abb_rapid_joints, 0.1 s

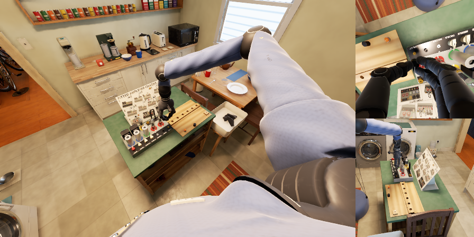R joints 97 31 -114 104 -69 0 70, 747 -117 1037, 0 0 -100, -5 100 0, 5, tips 0 -15 176, 15 13 178, -15 12 178. Torso joints 902. Base. Head -17 49. Camera 149 -13 1718, 62 -20 -76, -29 -96 1
MoveAbsJ [96.8,30.6,-113.6,104.3,-68.6,-0.1,69.6], vmax, fine, tool0;
g_MoveTo 4.9;
Set_thumb [0.0,-14.9,175.5];
Set_index [15.2,12.6,177.6];
Set_middle [-15.2,12.4,177.5];
Set_torso [902.4];
Set_base [0.0,0.0,0.0];
Set_head [-16.9,48.5];

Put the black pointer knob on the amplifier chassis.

MoveAbsJ [97.5,26.1,-113.0,106.2,-68.9,0.7,64.4], vmax, fine, tool0;
g_MoveTo 0.0;
Set_thumb [0.0,6.3,165.1];
Set_index [15.2,-4.3,169.7];
Set_middle [-15.2,-3.7,170.3];
Set_torso [901.1];
